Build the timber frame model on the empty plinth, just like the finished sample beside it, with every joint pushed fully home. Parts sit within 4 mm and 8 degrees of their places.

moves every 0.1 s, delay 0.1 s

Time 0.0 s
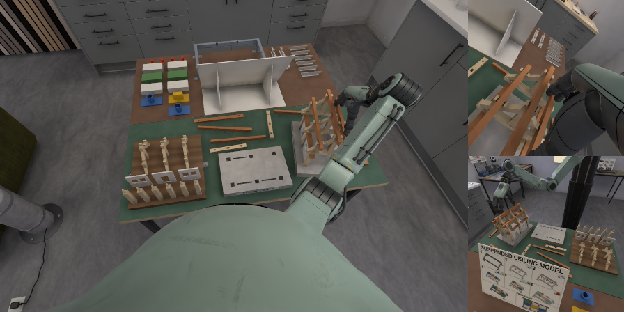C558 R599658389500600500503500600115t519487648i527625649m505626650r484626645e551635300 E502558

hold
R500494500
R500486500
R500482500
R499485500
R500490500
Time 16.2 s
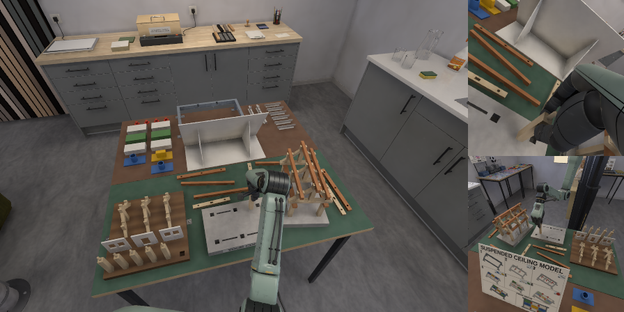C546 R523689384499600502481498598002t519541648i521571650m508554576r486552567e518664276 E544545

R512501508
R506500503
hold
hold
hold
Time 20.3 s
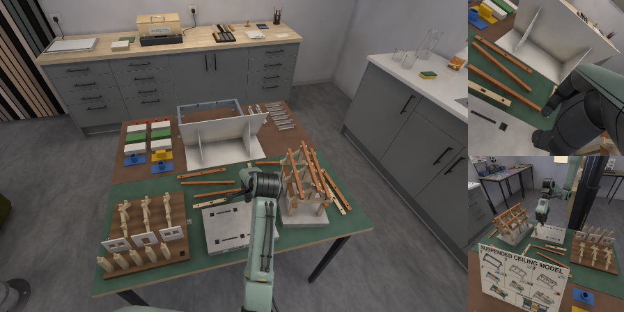C545 R507681374499600505486495599014t520533648i520579650m508552589r486548579e512667267 E544545

R456498473
R457498473
R457498473
R456498473
R456498473499499500500
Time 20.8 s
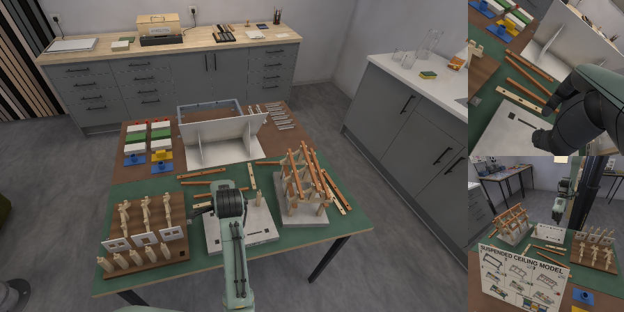C545 R483679358499600505486495599014t520533648i520579650m508552589r486548579e507670255 E544545

R457497473
R457497473
R457498474
R457498473
R457499473
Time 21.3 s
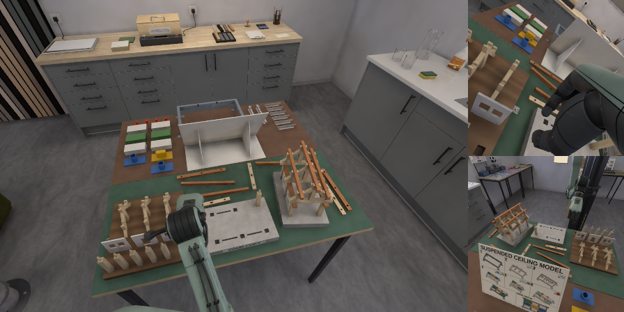C545 R457678341500600504485496599014t520533648i520579650m508552589r486548579e504670250 E544545

R457501473
R462507477
R472516483
R484524490
R494529496
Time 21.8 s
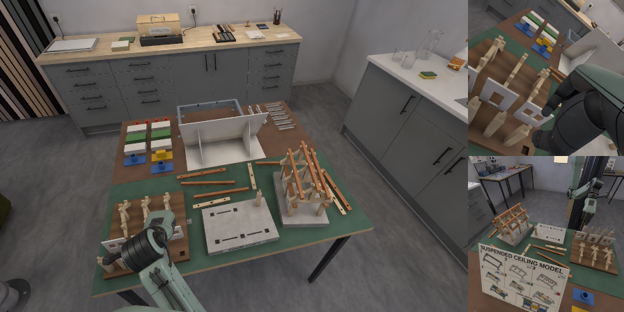C545 R441684332500600504485496599014t520533648i520579650m508552589r486548579e503670247 E544545

R499528500
R501524500
R501518500
R500513500
R500507500
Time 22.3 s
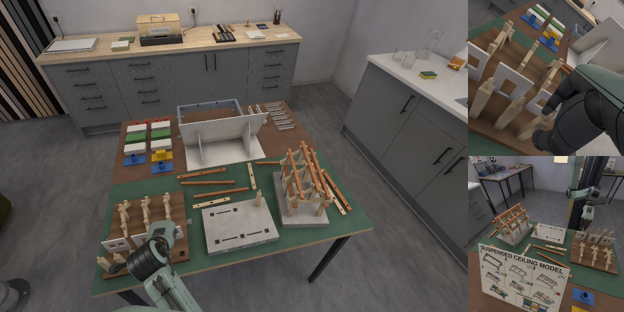C545 R441696332499600504485496599014t520533648i520579650m508552589r486548579e507671243 E544545

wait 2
R500500500
hold
Rt500503500i500496500
Rt500504500i501494500
Rt500504500i501494500
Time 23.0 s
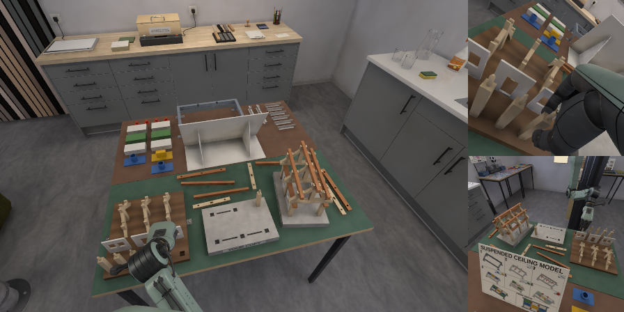C545 R441697332499600504485496599010t520535648i521576650m508552589r486548579e507671243 E544545

Rt500503500i501494500
Rt500503500i500495500
Rt500503500i501494500
Rt499500500i500498499
Rt500505498i501493497m500500499r500500499
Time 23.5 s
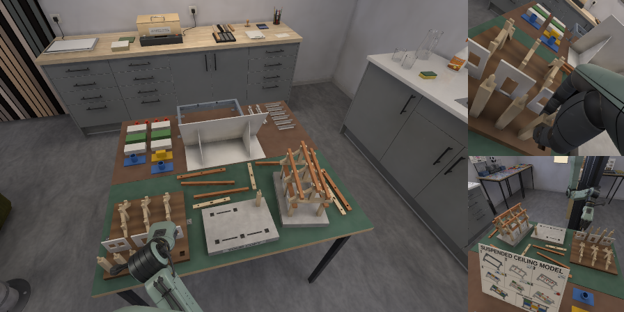C545 R441697332499600504485496599005t520537649i522570651m508553589r486548579e507671243 E544545

Rt501512497i502489496m500500496r500500496
Rt502516495i502486495
R500496500t502515496m500500496r500500496
R500490500i502486495m500500496r500500497
R502482501m500500496r500500497
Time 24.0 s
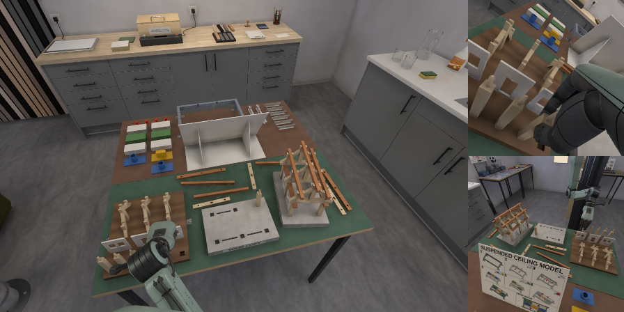C545 R441695332499600504485496599003t520539648i522569650m508553584r486548574e506671243 E544545

R505475501m500500496r500501497
R517475504
R534479509m500500496r500501497
R546486512
R551495513m500501497r500501497
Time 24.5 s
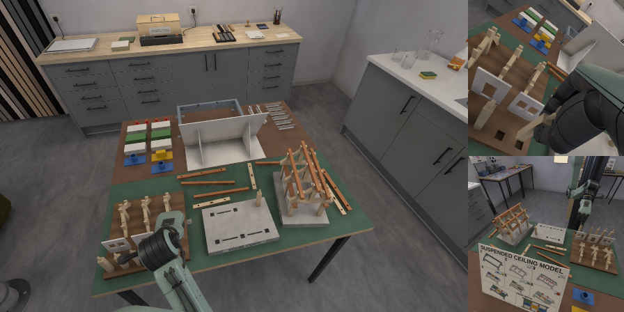C545 R457683336499600504485496599003t520539648i522569650m508553577r486550569e507671243 E544545

R552502514
R551504514
R551504514m500500499r500501499
R552503514
R552504513
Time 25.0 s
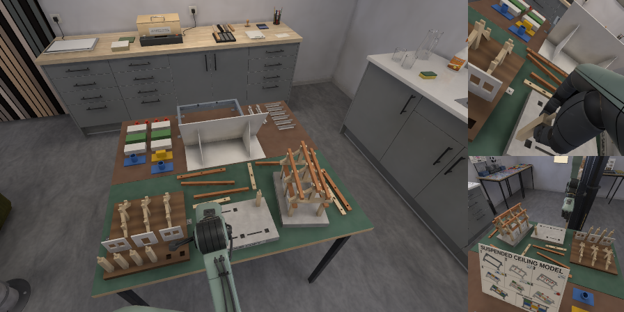C545 R486685344498600503485496599003t520539648i522569650m508554576r486551567e510671239 E544545

R552504513
R552504514
R552504514
R551503514
R551504514
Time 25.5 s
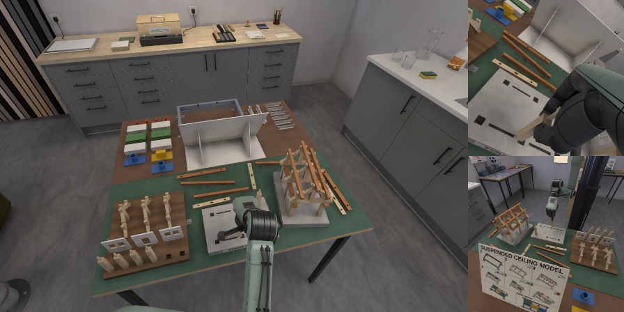C545 R512687351498600504485496599003t520539648i522569650m508554576r486551567e511671244 E544545

R548503513
R542503511
R532502508
R521501505
R511500503
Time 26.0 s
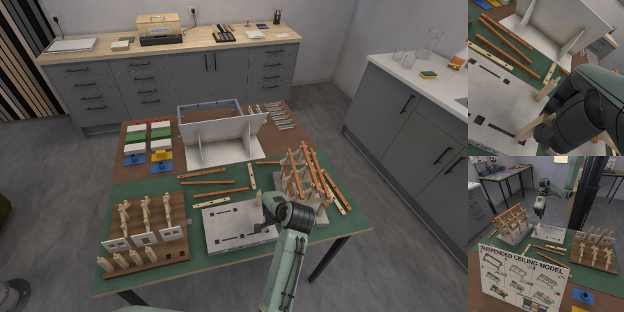C545 R533689357498600504485496599003t520539648i522569650m508554576r486551567e515670253 E544545

R504500501500500499500
hold
hold
hold
R499501500499501499500
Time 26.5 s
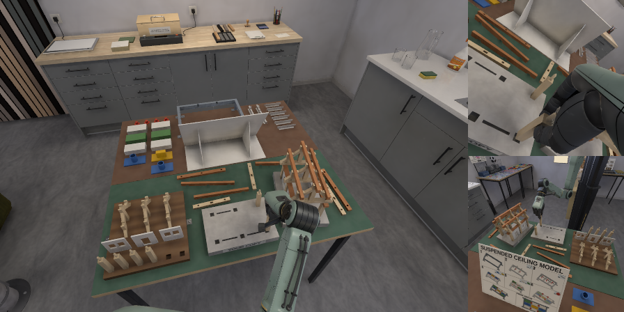C545 R534689357499600504485496599003t520539648i522569650m508554576r486551567e516670253 E544545

R499502500499502499500
R499503500499502500500
R499504501
R500504502499501500500
R501504502
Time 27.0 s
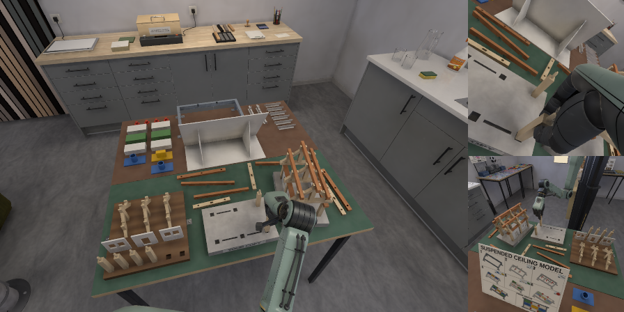C545 R534691357500600501488499599003t520539648i522569650m508554576r486551567e515670254 E544545

R500505501
R500506499
R500508499
R500509500
R500508500
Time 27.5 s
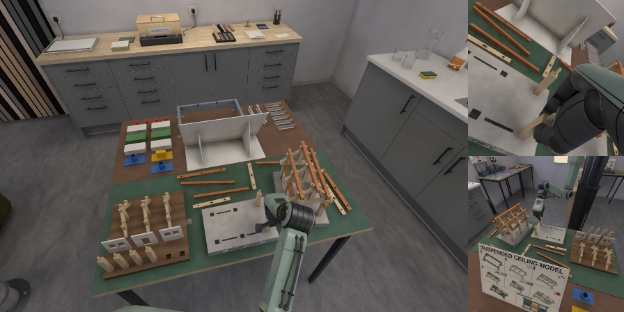C545 R534695357500600501488499599003t520539648i522569650m508554576r486551567e515670252 E544545

R500505500
R500502500
R500501500
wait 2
Rt501507498i501493498
Rt501500500i500499500
Rt500499500i500501500
hold
Rt500499500i500501500
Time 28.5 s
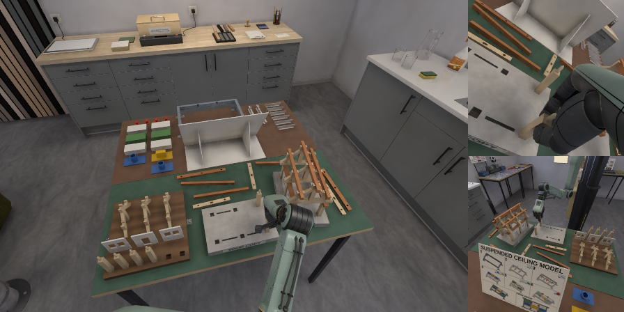C545 R534696357500600501488499599006t519537648i521570650m508554576r486551567e515670252 E544545

Ri500501500
Rt500495500i499505500m500500501r500500501
Rt500494500i499508500m500500502r500498506
Rt500496500m500499508r500497508
Rt500499500m500499505r500498508
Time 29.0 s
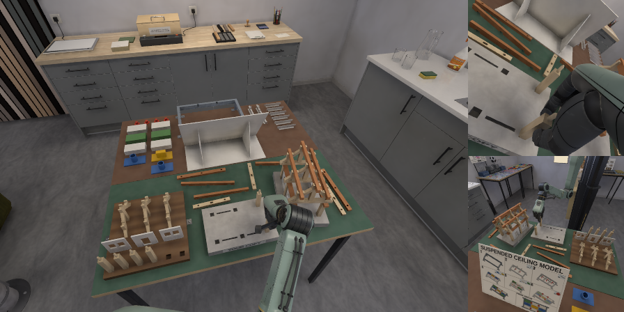C545 R534696357500600501488499599014t519532648i521577650m508554577r486550571e515670252 E544545

Rt500501500m500499508r500499506
Rm499500506r500500504
R500495500m499500506
R500486500r500500501
R490480497m500500502r500500501
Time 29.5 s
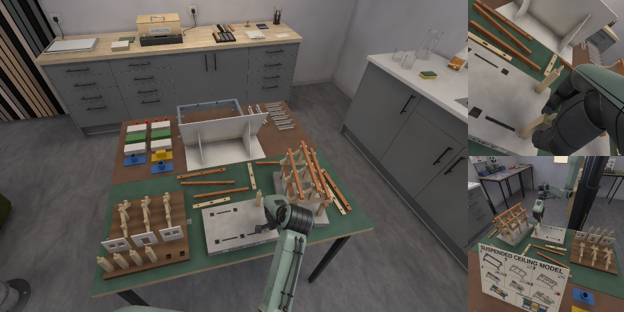C545 R534694357500600502488498599014t519533648i521579650m508552588r486548579e515670253 E544545

R475479493
R461483490
R453489488
R450493487500499501500
R450495487
